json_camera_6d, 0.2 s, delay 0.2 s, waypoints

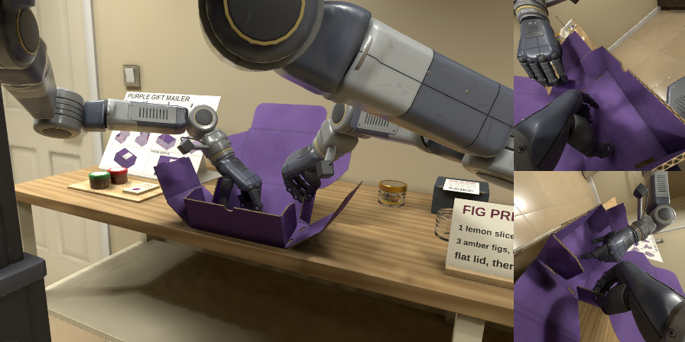R 104 55 847, 20 74 64, -90 -12 43, 0, tips 14 41 123, 21 53 124, 4 54 123, -13 52 120, -28 54 109. L -36 106 888, -2 97 24, -90 -12 43, 50, tips 15 -3 124, 15 -92 125, 6 -44 73, -10 -41 65, -21 -40 58. Base. Camera 329, 2 -97 -23
{"right": {"position": [0.104, 0.055, 0.847], "rotation": [-0.395, 0.662, -0.637, -0.896, -0.124, 0.427], "gripper": 0.000, "thumb": [0.014, 0.041, 0.123], "index": [0.021, 0.053, 0.124], "middle": [0.004, 0.054, 0.123], "ring": [-0.013, 0.052, 0.120], "little": [-0.028, 0.054, 0.109]}, "left": {"position": [-0.036, 0.106, 0.888], "rotation": [-0.443, 0.208, -0.872, -0.896, -0.122, 0.426], "gripper": 0.050, "thumb": [0.015, -0.003, 0.124], "index": [0.015, -0.092, 0.125], "middle": [0.006, -0.044, 0.073], "ring": [-0.010, -0.041, 0.065], "little": [-0.021, -0.040, 0.058]}, "base": [0.000, 0.000, 0.000]}

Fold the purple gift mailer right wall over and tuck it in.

{"right": {"position": [0.093, 0.089, 0.831], "rotation": [-0.370, 0.734, -0.569, -0.896, -0.122, 0.426], "gripper": 0.000, "thumb": [0.019, 0.070, 0.108], "index": [0.020, 0.040, 0.118], "middle": [0.004, 0.049, 0.122], "ring": [-0.011, 0.049, 0.120], "little": [-0.028, 0.054, 0.109]}, "left": {"position": [-0.040, 0.123, 0.893], "rotation": [-0.445, 0.202, -0.872, -0.894, -0.145, 0.423], "gripper": 0.052, "thumb": [0.015, -0.002, 0.124], "index": [0.015, -0.092, 0.126], "middle": [0.006, -0.044, 0.073], "ring": [-0.010, -0.041, 0.063], "little": [-0.021, -0.040, 0.058]}, "base": [0.000, -0.001, 0.000]}
